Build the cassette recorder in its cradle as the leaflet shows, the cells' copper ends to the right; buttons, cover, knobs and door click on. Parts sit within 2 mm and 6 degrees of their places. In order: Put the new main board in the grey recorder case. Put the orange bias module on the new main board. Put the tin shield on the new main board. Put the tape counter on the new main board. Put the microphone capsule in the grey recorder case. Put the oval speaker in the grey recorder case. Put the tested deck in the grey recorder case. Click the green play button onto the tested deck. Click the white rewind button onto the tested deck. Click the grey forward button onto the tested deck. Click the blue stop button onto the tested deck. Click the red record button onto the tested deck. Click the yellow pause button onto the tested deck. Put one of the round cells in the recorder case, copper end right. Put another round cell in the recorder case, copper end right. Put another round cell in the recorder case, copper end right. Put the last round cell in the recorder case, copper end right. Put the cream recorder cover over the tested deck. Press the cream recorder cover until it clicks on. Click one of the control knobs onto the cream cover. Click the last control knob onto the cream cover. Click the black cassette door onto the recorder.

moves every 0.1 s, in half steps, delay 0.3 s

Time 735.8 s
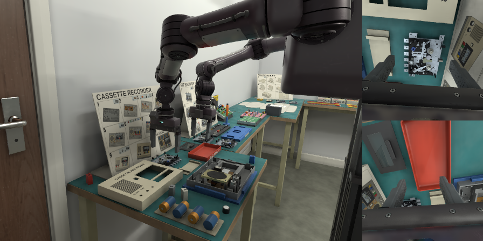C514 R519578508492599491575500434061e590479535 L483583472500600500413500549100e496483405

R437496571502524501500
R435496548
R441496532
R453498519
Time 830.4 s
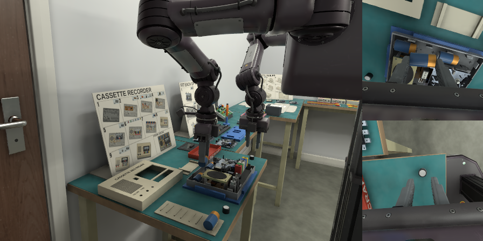C514 R575583489509598515588500452030e586469534 L520580442500600500546500589047e486478385

L499514497
hold
L501500498
hold
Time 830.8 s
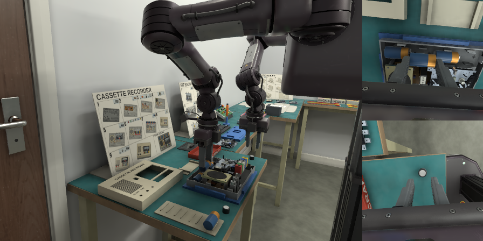C514 R575583489509598515588500452030e586469534 L520585443500600500549500587047e487480387

hold
hold
hold
L501498496
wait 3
L499500497
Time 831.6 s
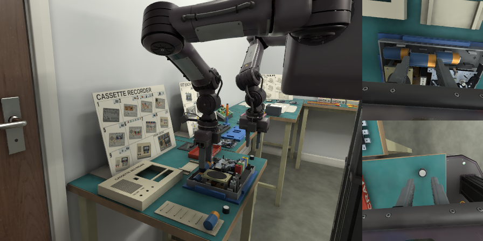C514 R575583489509598515588500452030e586469534 L520585443500600500548500588047e487481387

L501504498500502500500
L501508498
L501510498
L501510498
L502508497
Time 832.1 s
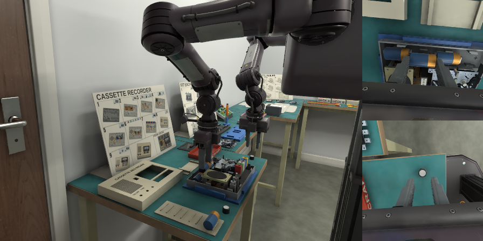C514 R575583489509598515588500452030e586469534 L520586443500600499549501587047e487481387

L502508497
L501506498
L501502498
hold
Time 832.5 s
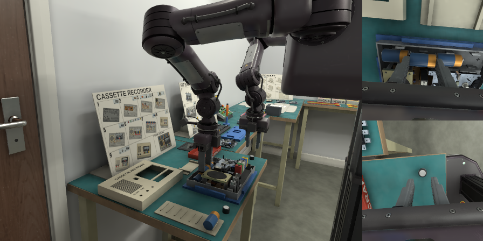C514 R575583489509598515588500452030e586469534 L520588442500600500549500587047e488482387

hold
L499500497500500500514
L499500497500500500506
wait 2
L503490499
